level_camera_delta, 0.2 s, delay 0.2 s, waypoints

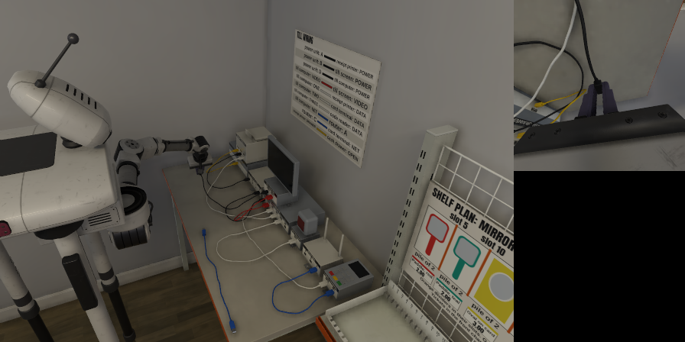R -287 963 1475, -15 90 40, -93 0 -36, 12. Base. Camera 1850, 0 55 84, 100 0 0

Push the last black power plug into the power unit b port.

R552470483500538500488 B500500500
